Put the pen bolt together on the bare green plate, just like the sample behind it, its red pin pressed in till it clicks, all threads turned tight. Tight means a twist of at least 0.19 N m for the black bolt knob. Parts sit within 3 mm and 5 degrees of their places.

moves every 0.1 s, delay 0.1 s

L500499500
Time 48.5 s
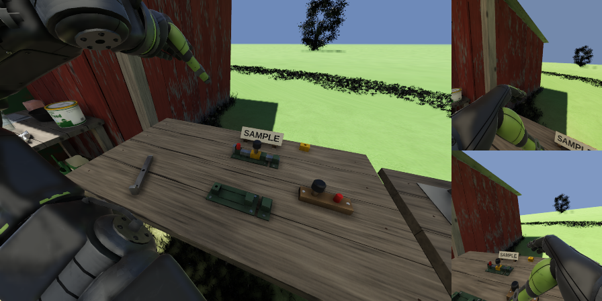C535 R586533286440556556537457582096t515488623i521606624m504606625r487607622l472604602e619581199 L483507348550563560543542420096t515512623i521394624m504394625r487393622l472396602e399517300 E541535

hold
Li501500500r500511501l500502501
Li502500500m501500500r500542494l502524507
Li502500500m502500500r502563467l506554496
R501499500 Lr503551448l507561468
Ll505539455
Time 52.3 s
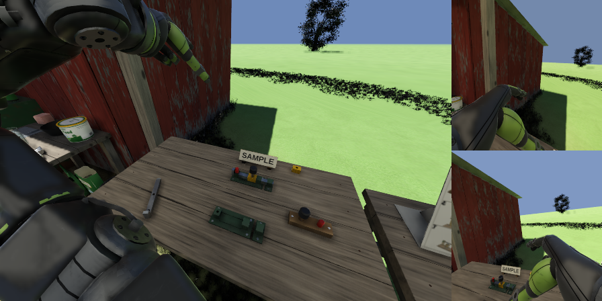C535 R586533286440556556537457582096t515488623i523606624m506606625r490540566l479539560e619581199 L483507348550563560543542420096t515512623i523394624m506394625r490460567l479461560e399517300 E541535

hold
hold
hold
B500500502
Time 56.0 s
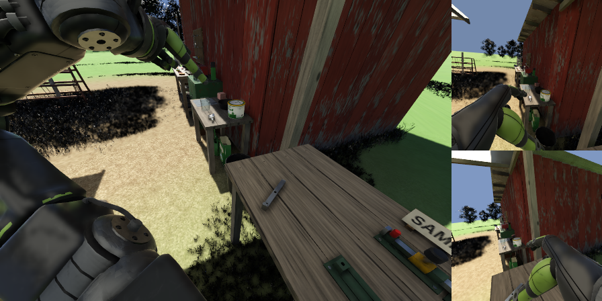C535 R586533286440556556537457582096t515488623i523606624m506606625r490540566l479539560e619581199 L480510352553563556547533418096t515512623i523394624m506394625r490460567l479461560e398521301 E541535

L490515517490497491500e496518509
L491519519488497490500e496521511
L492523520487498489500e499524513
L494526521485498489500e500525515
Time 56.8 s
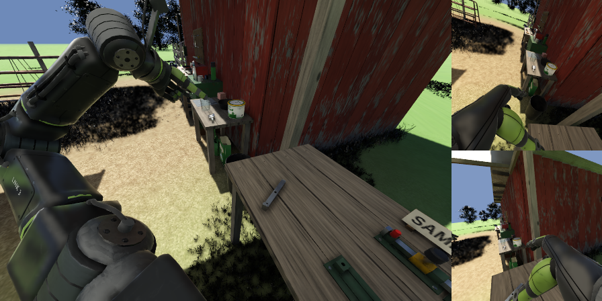C535 R586533286440556556537457582096t515488623i523606624m506606625r490540566l479539560e619581199 L478531367569563535555484418096t515512623i523394624m506394625r490460567l479461560e398540312 E541535

L522543515480501491500e516528524
L529544512480502493500e521527526
Re500500499 L536545508480503495500e526525527
L543543502481504496500e529522527
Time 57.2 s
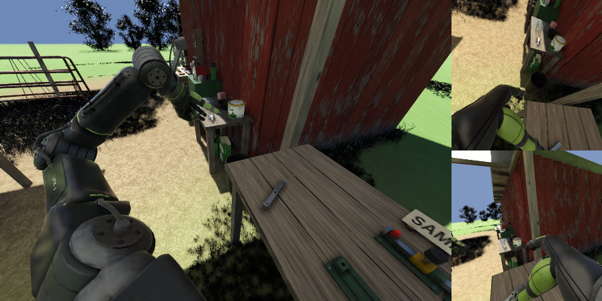C535 R586533286440556556537457582096t515488623i523606624m506606625r490540566l479539560e619581198 L490553373578561511549451428096t515512623i523394624m506394625r490460567l479461560e407555325 E541535

L549539496482505498500e535519528
L552540491482506501500e539515527
L554537486484506504500e541510525
L554534482486507506500e544503523
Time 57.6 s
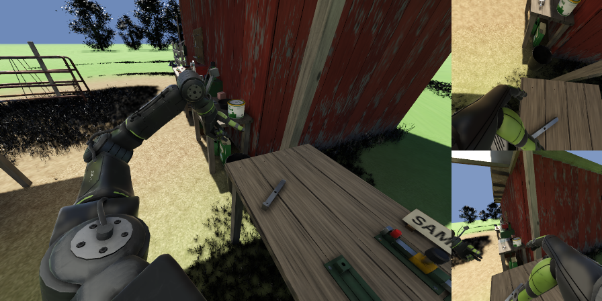C535 R586532286440556556537457582096t515488623i523606624m506606625r490540566l479539560e619581198 L512570369578562488544433440096t515512623i523394624m506394625r490460567l479461560e423561336 E541535

L553531478489507508500e545501520
L550528476491506510500e548495518
L546525474494506511500e546491514
L541523474497506513500e546488511
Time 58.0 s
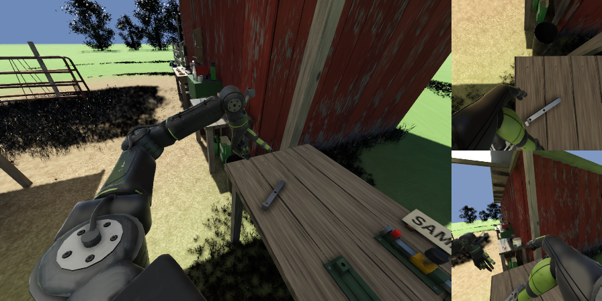C535 R585533286439556556537457582096t515488623i523606624m506606625r490540566l479539560e619581198 L533584359567569472548432445096t515512623i523394624m506394625r490460567l479461560e443559344 E541535

L536520476500505514500e546483508
Re500502501 L530519479502503515500e545480504
L525515482504502514500e542478501
L520513486506501514500e539477498
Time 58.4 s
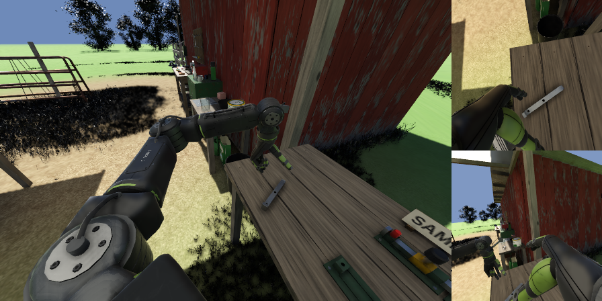C535 R585533286439556556537457582096t515488623i523606624m506606625r490540566l479539560e619581198 L545592350551581470557442442096t515512623i523394624m506394625r490460567l479461560e458553346 E541535

L515510491508501514500e538476495
L511507495510500514500e535474492
L508503499511499512500e533474490
L505500502511498511500e529476489
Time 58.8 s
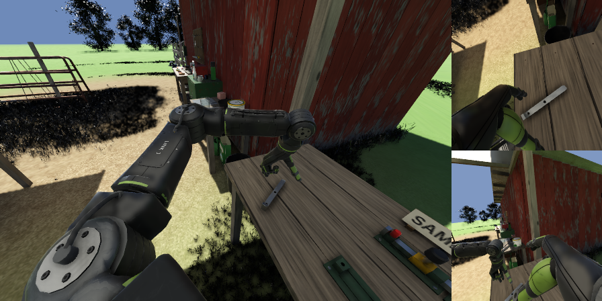C535 R585533286439556556537457582096t515488623i523606624m506606625r490540566l479539560e619581198 L551597348533592481566463435096t515512623i523394624m506394625r490460567l479461560e474543344 E541535

L503498504511498510500e525480489
L501496506512498508500e522482489
L500494507511498507500e518483489
L499493507510497506500e516484489
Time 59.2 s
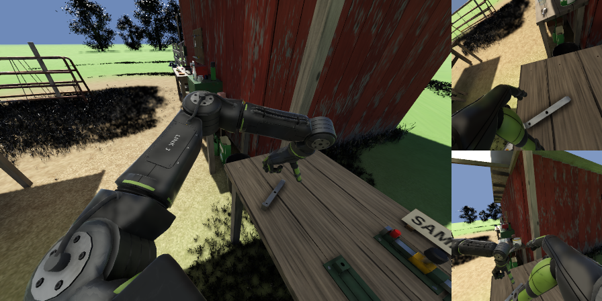C535 R585533286439556556537457582096t515488623i523606624m506606625r490540566l479539560e618581198 L552597351520598497572484432096t515512623i523394624m506394625r490460567l479461560e484533340 E541535

L499493507509498505500e514487490
L499493506508498504500e511489491
L499494505506498503500e508492493
L498495503504499502500e506495495
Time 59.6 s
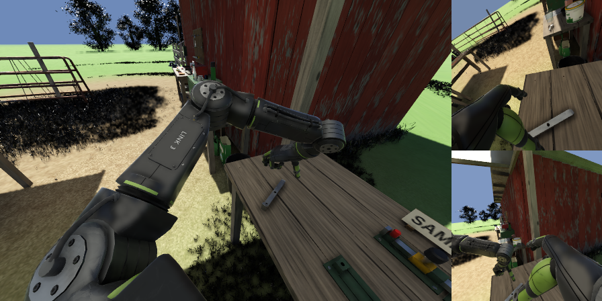C535 R585533286439556556537457582096t515488623i523606624m506606625r490540566l479539560e618581198 L551594355512599511575498434096t515512623i523394624m506394625r490460567l479461560e491526335 E541535

hold
hold
L499499500
hold
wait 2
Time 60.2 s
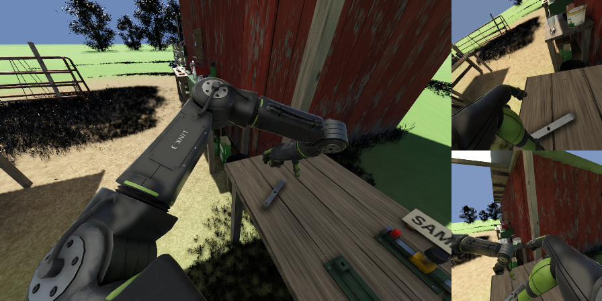C535 R585533286439556556537457582096t515488623i523606624m506606625r490540566l479539560e619581199 L551593355511599513575500434096t515512623i523394624m506394625r490460567l479461560e491526334 E541535

hold
L498499499
L497498499
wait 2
R500500499t500501500i501499500m500499500 Lt500499500i501501500m500501500
R508505497498502499500 L499501500
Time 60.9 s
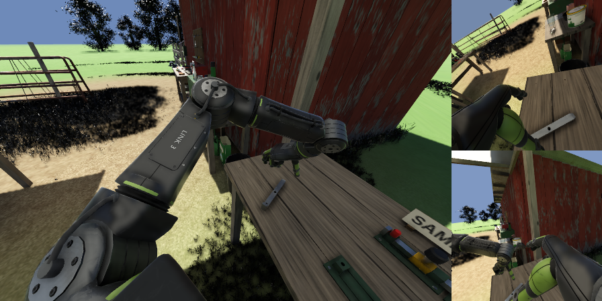C535 R585533286439556556537457582096t515488623i523605624m506606625r490540566l479539560e618581198 L551593355511599513575500434096t515512623i523395624m506394625r490460567l479461560e491525334 E541535

R519512493497505499500t500503501i500497501m500496500 L499503500t500496501i500503501m500504500
R531520489495509498500t500503501 L499506499t500497501
R540527486493511498500t500505501i500496501m500495500 L499507499t500495501i500505501m500505500
R545529485492511498500t500507502i500495501m500499500l500500499 L499507499t500494501m500501500r500500499l500500499
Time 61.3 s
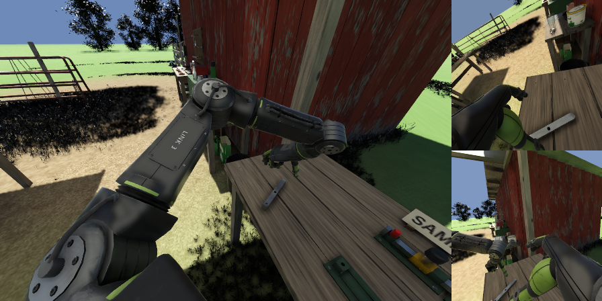C535 R594538283444560558542460581096t515490624i524603625m506603625r490540566l479539560e618582191 L551594355511599513575500434096t515509624i524397625m506397625r490460567l479461560e491526334 E541535

R546530485492512498500t500505500i500495500m500496500 L499507500t500488502i500506501m500504500r500500498l500500498
R545530485492512498500t500507501i500498500 L498508500t500497501i500501500m500502500r500500499l500500499
R545530486492512498500t500515501i500495501m500492500r500500497l500500498 L498508500t500489501i500505501m500507500r500500498l500500499
R545530486492512498500t500499500i501500500m500499500r500501500l500500501e494502482 L498508500t500501499i500502499m500505500r500500501l500500501
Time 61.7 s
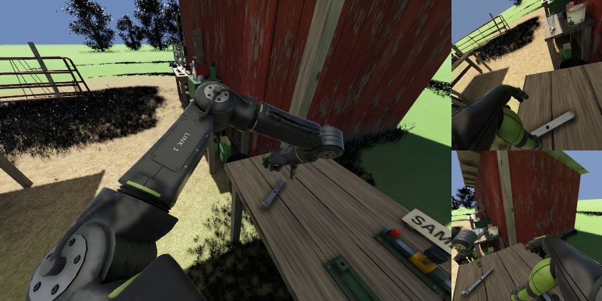C535 R614552277456567559555468577085t515498625i524597626m506599625r490540566l479539559e615583178 L551598355511599513575500434083t515500626i524403626m506401625r490460565l479461559e492528335 E541535

R545530486492512498500t500507500i500494500m500495500r500501499l500500499 L499508500i500502499m500505500
R546530486492512499500t500497498i500499499m500496500r500500502l500500501 L499508500t500503499i500501499m501504500
R546530486492512500500t500498499i500498499m500495500r500500501 L499508500t500499499i500505500m501505500
R545530486491512500500t500499499i500497500m500496500 L498508500t500497499i500506500m500505500
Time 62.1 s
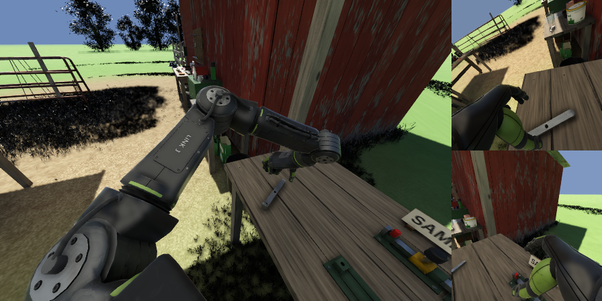C535 R635565271468575558568475570073t515505625i524592626m506593625r490540565l479539559e613583170 L551602355511599513575500434079t515500625i524406625m506407625r490460566l479461560e493530336 E541535

R545529486491512500500t500503500i500495500m500495500 L498508500t500497500i500506500m500505500
R545529486492512500500i500495500 L498507501t500495500i500505500m500505500
R545530486492512500500t500504500i500496500m500495500e502502508 L499508500t500494500i500505500m500505500
R546530486492512501500t500504500i500495500m500496500 L499508500i500505500m500505500
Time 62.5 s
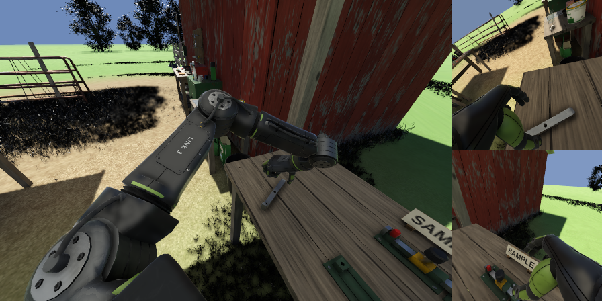C535 R656579265477581553579484559068t515505625i524588625m506588625r490540566l478539559e613582168 L551605355511599513575500434068t515496624i524413625m506413625r490460566l479461560e493532336 E541535

R546530486492512501500i500495500m500495500 L499508500t500495500i500505500m500505500
R546529486492512501500t500504500i500496500m500496500 L498507500t500495500i500505500m500504500
R545529487492512501500t500504500i500495500m500495500 L498507500t500495500i500505500m500505500
R544529487493512502500t500504500i500495500 L498508500t500496500i500505500m500504500e504503499
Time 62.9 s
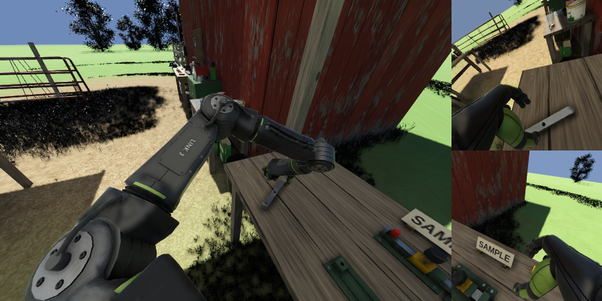C535 R677593259483587547588492546058t515509625i524583625m506582625r490540566l478539559e614583174 L551610355511599513575500434055t515489624i524419625m506419625r490460566l479461560e494535336 E541535

R541528488493511502500t500504500m500496500 L499508500t500496500i500505500m500505500e504501498
R532525491494509501500t500504500 L499507500t500496500i500504500m500504500e504504499
R520522495496506500500i500498500 L498507500t500496500i500504500m500504500
R509521498t500509499i500494499m500495499r500500498l501500498 L498505500t500496500
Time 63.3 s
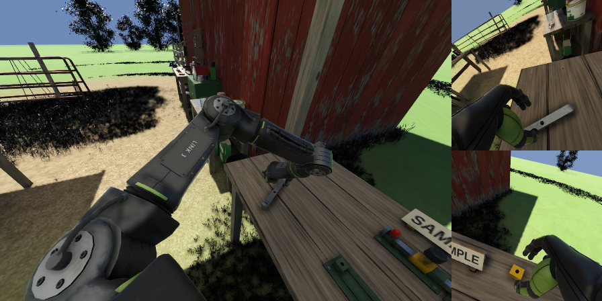C535 R696607253487591540595500531048t515514625i524578625m506577625r490540566l478539559e617582185 L551614355511599513575500434043t515484624i524426625m506426625r490460566l479461560e494536336 E541535

R501519500t500500499i500499500m501500500r499500500l501500500 L498503500t500496500
R498511500500501499500t500499500i500501500r500500501 Lt500494499i500503499m500503499r500500499l500500499
Rt500497500r500500501l500500501 Lt501489498i500506499m500506498r500500497l500500497
Rm500501500 Lt500499500i500501500m500501500r499500500l501500500
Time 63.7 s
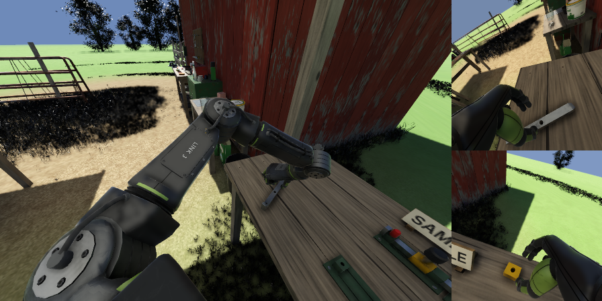C535 R697614253488591539596500529045t515516624i524576625m507577625r490540566l479539559e616584185 L551615355511599513575500434034t515478624i524429625m506429625r490460566l479461559e495537336 E541535

R498498500500500500500 Li500498501m500498501r500500501l500500501
Lt499505501i500496501r500500502
hold
R498497500 Lm500499500
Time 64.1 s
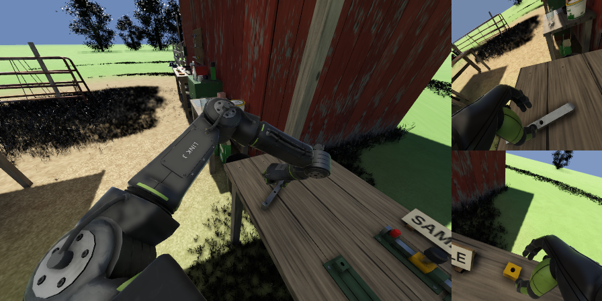C535 R697614253488591539596500529046t515516624i524577625m507577625r490540566l479539559e616584185 L551615355511599513575500434035t515478624i524428625m506428625r490460566l478461559e495537336 E541535

R497496500
hold
hold
hold
R498505503500502500500 L498507497
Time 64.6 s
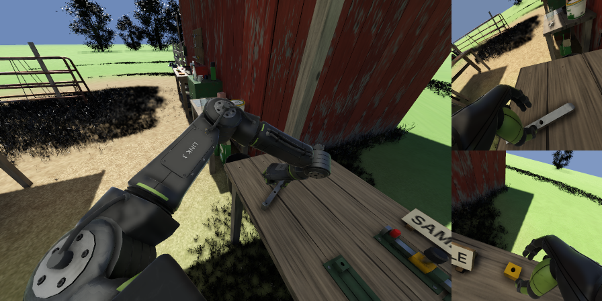C535 R697613253488591539596500529046t515516624i524577625m507577625r490540566l479539559e616584185 L551615355511599513575500434036t515479624i524428626m506428625r490460566l478461559e495537336 E541535

R497511506500503500500 L498515495501500500500
R496517509500502500500 L498522496
R496519509500501500500 L500524499
R496518508500501500500 L500524501500499499500
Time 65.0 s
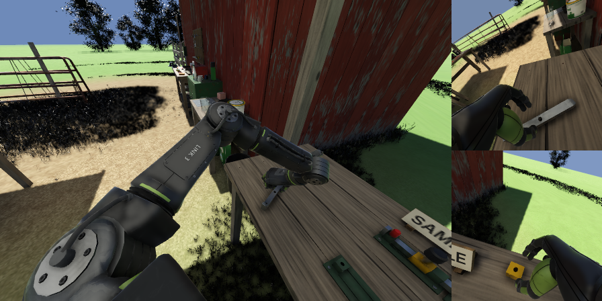C535 R696619256489591539596500526046t515516624i524577625m507577625r490540566l479539559e615587187 L551622354511598513575500434036t515479624i524428626m506428625r490460566l478461559e497542337 E541535

R496514507t500505500i500495500m500495500 L500520502t500495500i500506500m500505500
R497510505 L500514502e508507497
R497507503i500495500m500495500e498506508 L500509501i500506500m500505500e506505497
R498503501t500504500i500495500m500495500 L500504500t500497500i500506500m500505500
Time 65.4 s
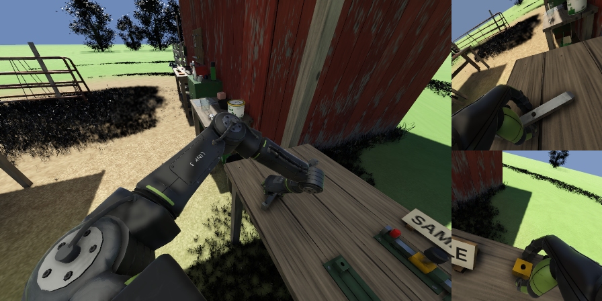C535 R696625258489591539597500526039t515519624i524573625m507574625r490540566l479539559e615588188 L551630354512598513576500435029t515475624i524432626m506431625r490460566l478461559e498546336 E541535

Ri500495500m500495500 Lt500497500i500506500m500505500
Rt500503500i500495500m500495500 Lt500497500i500504500m500505500
Rt500503500i500495500m500495500 Lt500496500i500500499m500501500
Rt500504500i500495500m500495500 Lt500496500m500499500
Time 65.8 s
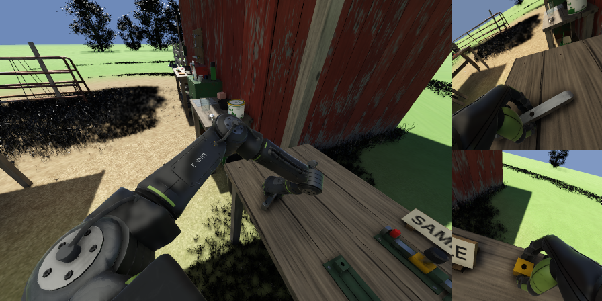C535 R696626258489591539597500526029t515523624i524567625m506567625r490540566l479539559e614590189 L551631354512598514576500435019t515471624i524437626m506437625r490460566l478461559e499547336 E541535

Rt500499500i500497500m500499500 Lt500499500
Rt500507499i499497499m500497499r500500499 Lt500495498i499506499m500505498r500500499
Rt501516496i499494498m499494497r500500497l500500498 Lt501487496i499510498m499509497r500500497l501500497
R498497500t502523494i499491497m499491496l501500497 L498497500t502480493i498513497m499512496
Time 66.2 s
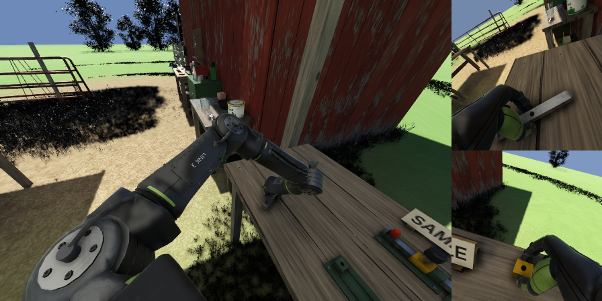C535 R696626259489591539597500526027t515523624i524565626m507566626r490540566l479539559e614590189 L552631354512598513576500434018t515469624i524436625m506436625r490460566l478461559e499547336 E541535

R498490500t502521494i499491497r500500497 L499489500i498511497m499509497r500500497
R499481500t502521494i498489497m500489496r500500497l501501497 L499478500t502480493m500509496r500500497l501499497
R499470499r500500497 L498464499r500500497
R498462499r500500497l500500498 L498453498r500500497
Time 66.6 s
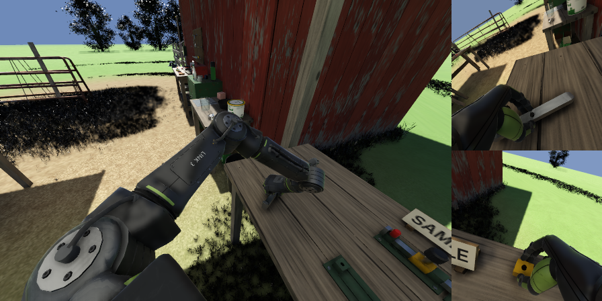C535 R695623259489591539597500526024t515526624i524565625m506565625r490540562l479539556e614588188 L551628354512598513576500435015t515469624i523439625m506439625r490460562l479461556e498544336 E541535

R498459499r500500497l500500498 L498449499r500500497l500500498e493473498
R498462500 L498453499e494473496
R499470500m499490496r500501498l500501498 L498464500r500499498l500500498
R499479500 L498475500
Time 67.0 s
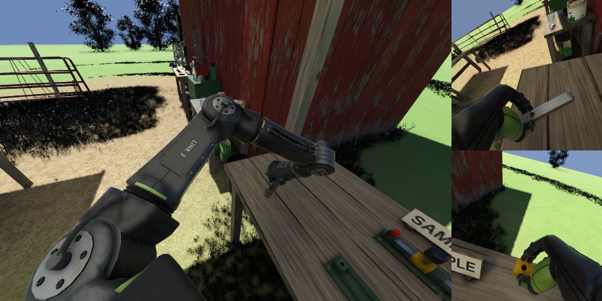C535 R696606259490591539597500526024t515525624i523564625m507565625r490540559l479540553e618582188 L551607354512598514576500434015t515469624i523439626m506439625r491460558l479460553e493532335 E541535

R498489500 L499486500
R498495500r500501499l500501499 Li499511496r499499499l500499499
hold
hold
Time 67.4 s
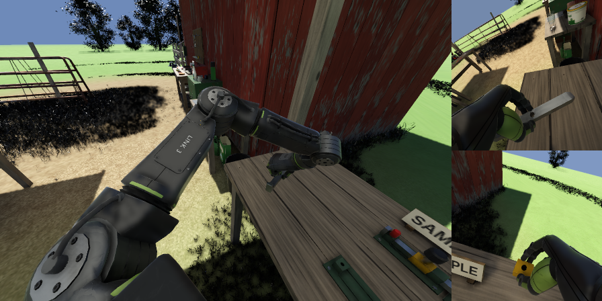C535 R695603258489591539597500526024t515525624i523564625m506565625r490541557l478541552e618581188 L551602354512598514576500435015t515469624i523439625m506439625r490459557l479460552e493530335 E541535

Rr499501499l500501499 Lr500499499l500499499 B499500500
B491497500
B478492500
B463487500
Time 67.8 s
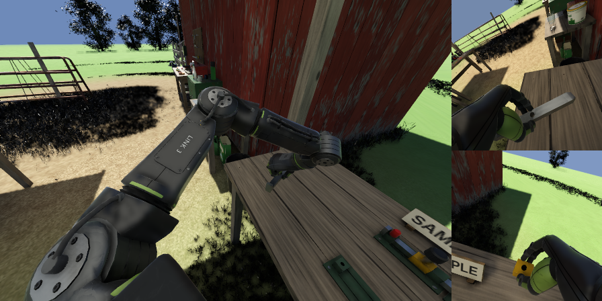C536 R695603258489591539597500526024t515525624i523564625m506565625r490542556l478542551e617580187 L551603354512598513576500435015t515469624i524439625m506439625r490458556l478458551e492530334 E541535

B453484500
B451483500
L498497498 B456485500
B467489500
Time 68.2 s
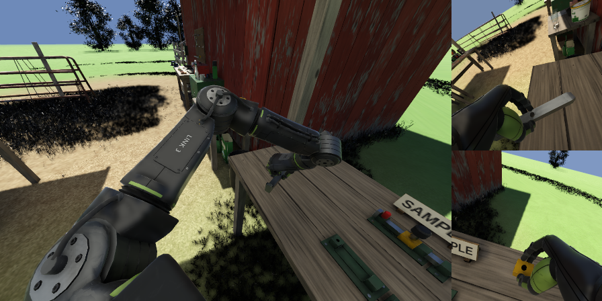C535 R695602258490591540597500526024t515525624i523564625m506565625r490542556l478542551e618581187 L551601354512598514576500435015t515469624i524439625m506439625r490458556l478458551e492530334 E541535

B483494501
hold
hold
hold
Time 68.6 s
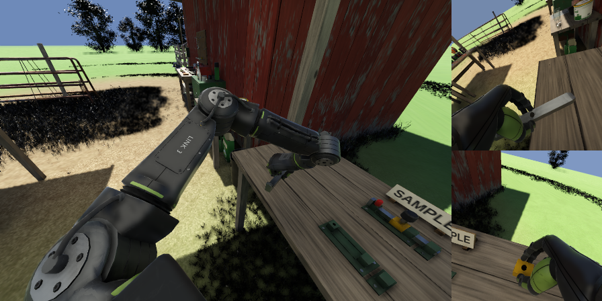C535 R696603260489591540597500526024t515525624i523564625m506565625r490542556l478542551e618581190 L552603355512598514576500435015t515469624i524439625m506439625r490458556l478458551e493531336 E541535

R498497496
hold
hold
hold
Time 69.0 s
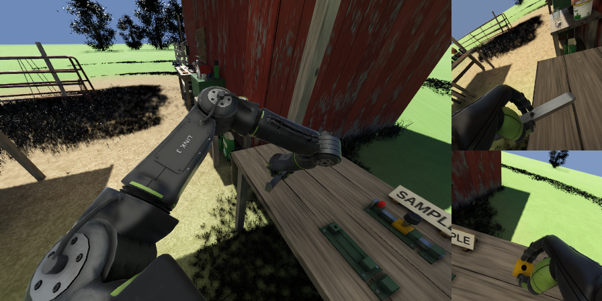C536 R695603258489591539597500526024t515525624i523564625m506565625r490542556l478542551e618581188 L551603354512598514576500434015t515469624i524439625m506439625r490458556l478458551e493530335 E541535

hold
hold
Rt501521494r500501499
E491501
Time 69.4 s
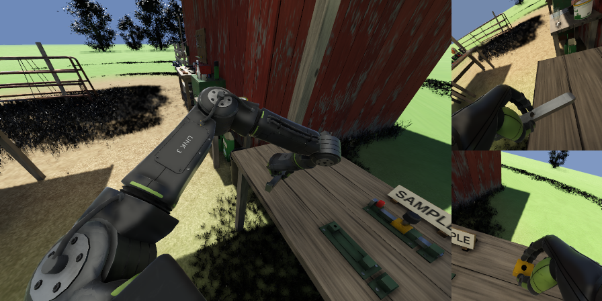C536 R695603259489591539597500526024t515525624i523564625m506565625r490542556l478542551e618581188 L551603354512598514576500435015t515469624i524439625m506439625r490458556l478458551e493530335 E541535

E468504
E435508
E402513
E375516
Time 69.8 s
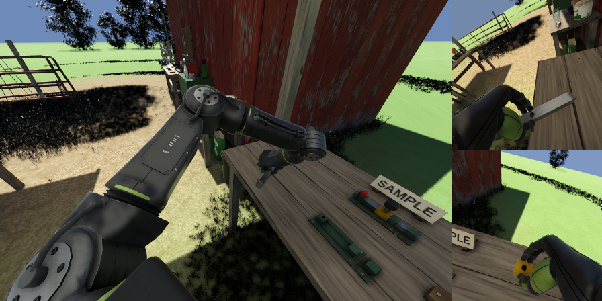C536 R691602280485591538593500536024t514525624i523564625m506565625r490543556l478542551e622580202 L537602359510598515582500443015t515469624i524439625m506439625r490458556l478458551e481530334 E534536

Lt504480493m499509496r500499499 E361518
E360518
E374516
E401513
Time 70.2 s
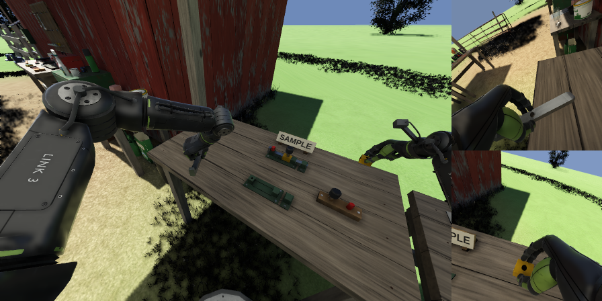C540 R635601374467591524560500580024t514525624i523564625m506565625r490543556l478542551e617579271 L462601360501598518600500495015t515469624i524439625m506439625r490457556l478458551e428528309 E502540

E437508
hold
hold
hold
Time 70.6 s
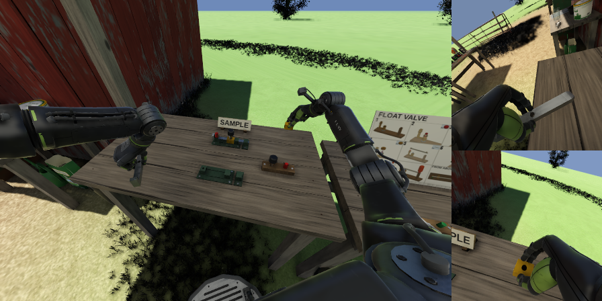C543 R576600412461591512529500596024t514525624i523564625m506565625r490543556l478542551e595578309 L419600340495598517595500530015t515469624i524439625m506439625r490457555l478458550e405528280 E482543

hold
hold
hold
R490499491 L501499501500506500500
R478501484 L503501504500514500500
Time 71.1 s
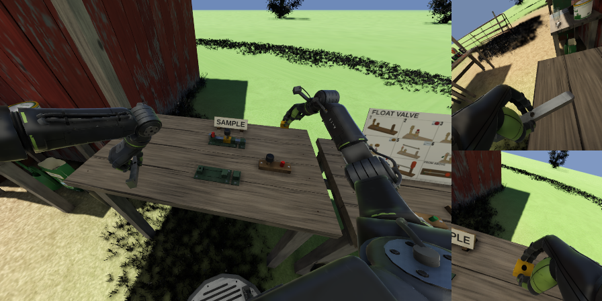C543 R575600413461591511528500596024t514525624i523564625m506565625r490543556l478542551e595578310 L418600339495598517595500530015t515469624i524439625m506439625r490457555l478458550e404528279 E482543

R466503475500499500500 L505504507500522500500t502480494i498512496m500508497
R458503469 L507506510500527500500
R453503467500498500500e502514490 L508507511500530500500e493501495
R451504466e498515493 L508507512501532500500e492501494
